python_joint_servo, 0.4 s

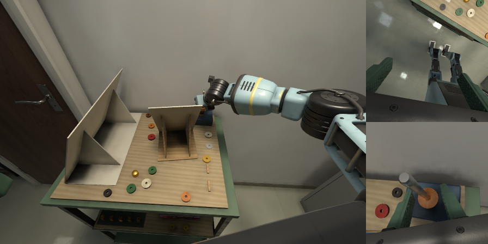R joints 100 32 -99 70 -121 48 52, 713 -237 109, 64 2 -77, 3 -100 0, 44. L joints 151 59 -91 131 -47 102 -103, 260 240 388, 0 0 -100, 0 -100 0, 110. Torso joints 483. Base. Head -12 43. Camera 139 -17 561, 72 -15 -68, -21 -98 0
right.servo_j([1.742, 0.559, -1.732, 1.223, -2.120, 0.833, 0.906])
right.gripper.move(0.044)
left.servo_j([2.631, 1.035, -1.591, 2.295, -0.823, 1.778, -1.805])
left.gripper.move(0.110)
torso.move(0.483)
base.move(0.000, 0.000, 0.000)
head.move(-0.207, 0.747)

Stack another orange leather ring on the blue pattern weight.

right.servo_j([1.763, 0.738, -1.770, 1.530, -2.154, 0.795, 0.878])
left.servo_j([2.629, 1.035, -1.593, 2.295, -0.824, 1.777, -1.805])
